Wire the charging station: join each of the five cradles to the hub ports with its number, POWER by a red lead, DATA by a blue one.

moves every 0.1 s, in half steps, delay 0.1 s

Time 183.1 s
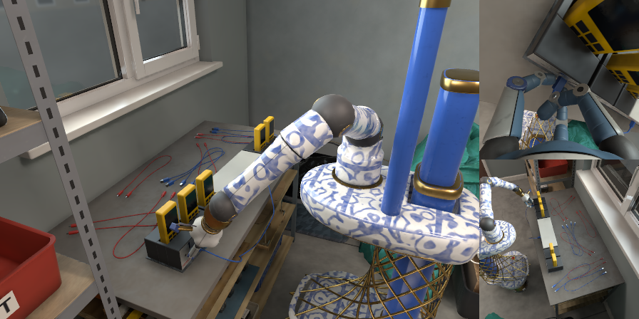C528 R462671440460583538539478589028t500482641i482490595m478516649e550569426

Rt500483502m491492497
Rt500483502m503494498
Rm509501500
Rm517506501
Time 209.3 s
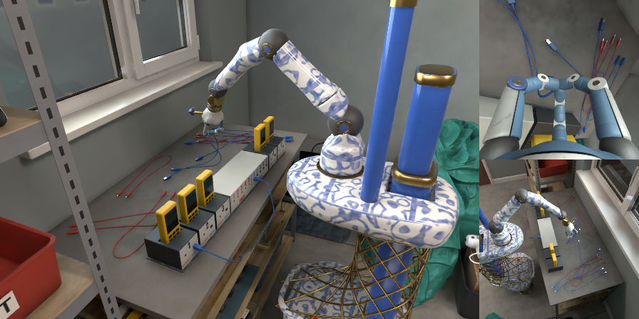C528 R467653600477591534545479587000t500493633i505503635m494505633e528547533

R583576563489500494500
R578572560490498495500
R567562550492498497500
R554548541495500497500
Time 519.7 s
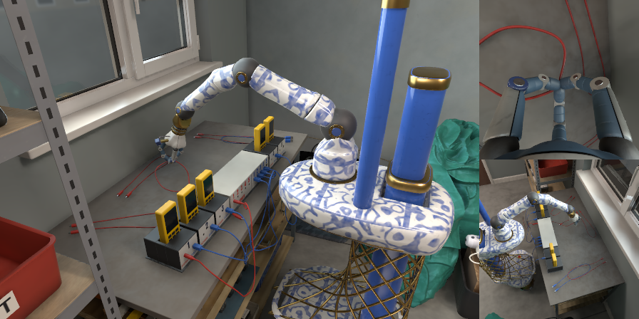C528 R421661564459591510476479595000t500493633i507505635m494504631e507562524

R520402456502504509500t500513490i481488482m514492488
R521398453501504507500t500514488i479487478m516490485
R521398453501502507500t500516487i477486476m518489483
R521398453502502509500t500518485i475485473m520488480
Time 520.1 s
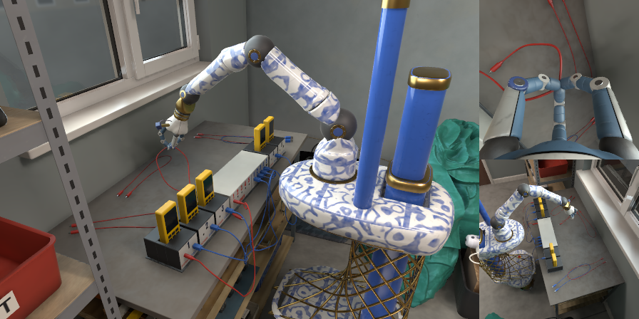C528 R426639554453588512479476595000t500494633i507505635m494504631e518545514

R522400455502504509500t500519483i474484469m522487477
R526402451502504509500
R534406447503502510500
R542408445503502510500
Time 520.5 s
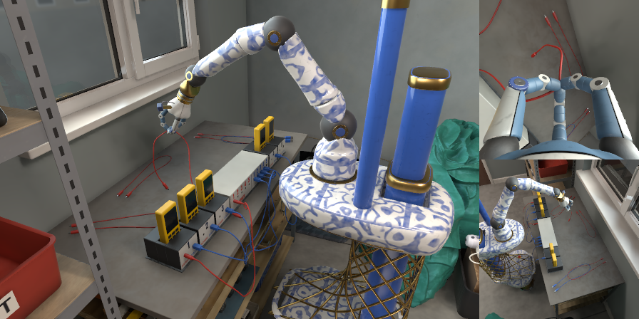C528 R431618544447583515483472595000t500494632i507505635m495504631e532532504

R547412444503502510500
R547414441503502510500
R547414441503502510500
R548414443503502510500
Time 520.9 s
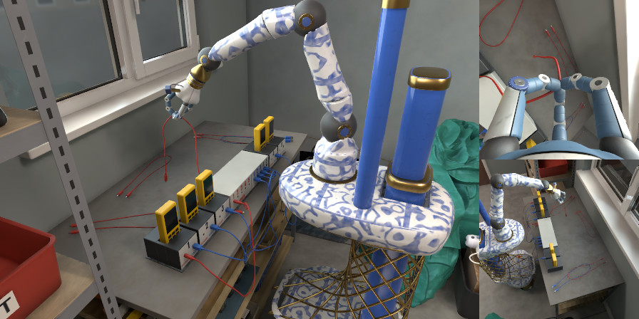C528 R442599531440578518487469594000t500494632i507505635m495504631e553523498

R548414443505502512500
R550414444503504513500
R551414446503504513500
R556414452505502512500
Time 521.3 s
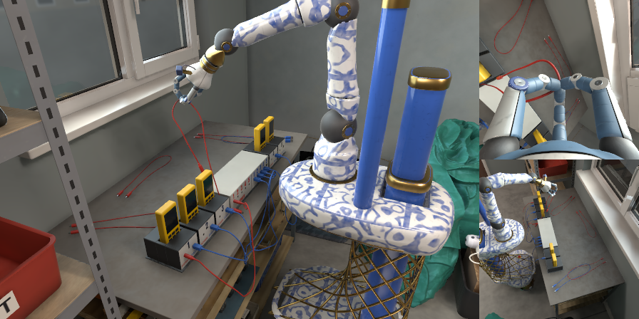C528 R453580519433571521492465593000t500494632i507505635m495504631e574520502

R562416455505500512500
R565416460503500513500
R565414462505502515500
R564412467505502512500
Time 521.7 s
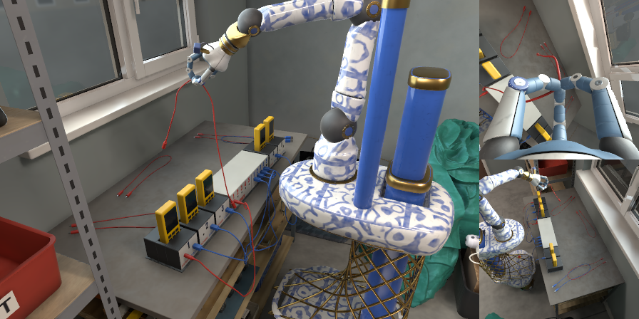C528 R466562510425563523496462592000t500494632i507505635m495504631e593522507

R557410472505500512500
R539418487502500509500
R521428503501500504500
R508444509501500502500
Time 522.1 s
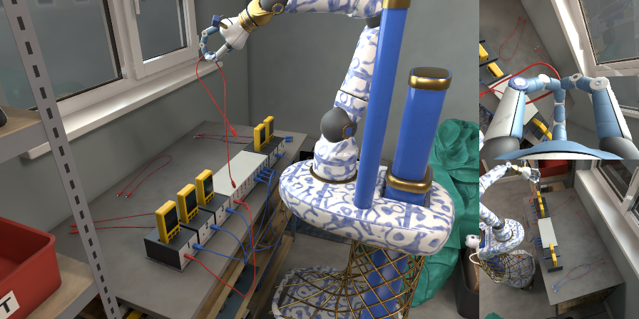C528 R475544506422557524499459591000t500494632i507505635m495504631e602525509

R502458511501500502500e497502508
R501478507
R500492503
hold
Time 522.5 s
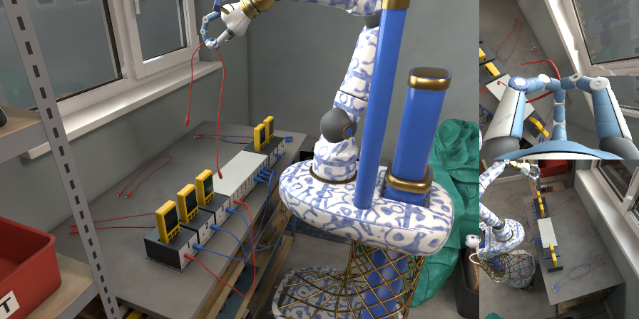C528 R476539508421556525499459591000t500494632i507505635m495504631e601525510

R500500500
hold
hold
hold
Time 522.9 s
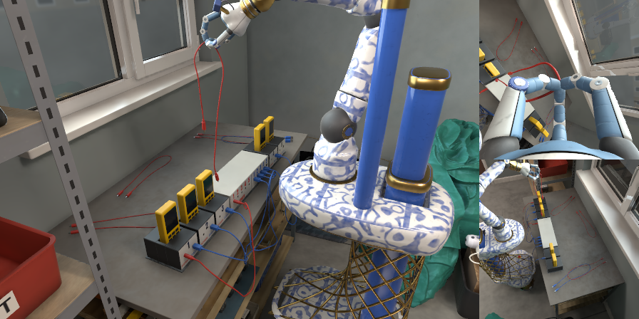C528 R476539508421556525499459591000t500494632i507505635m495504631e601525510

hold
hold
hold
hold
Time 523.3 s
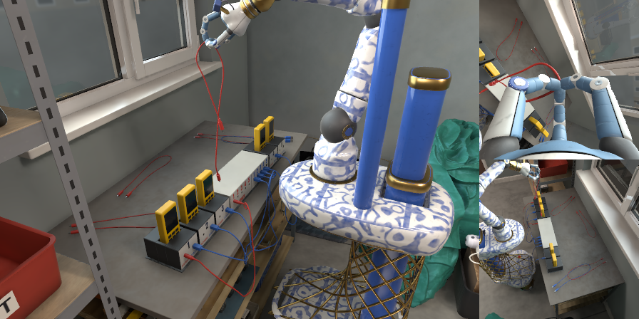C528 R476539508421556525499459591000t500494632i507505635m495504631e601525510

hold
hold
hold
hold
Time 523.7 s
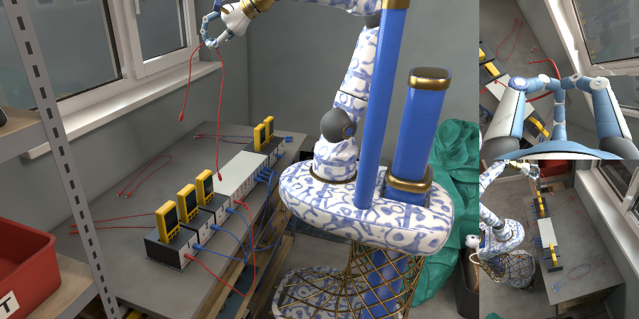C528 R476539508421556525499459591000t500494632i507505635m495504631e601525510

hold
hold
hold
hold
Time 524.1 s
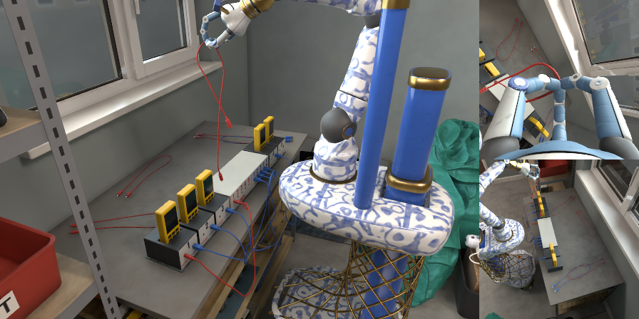C528 R476539508421556525499459591000t500494632i507505635m495504631e601525510

hold
hold
hold
hold
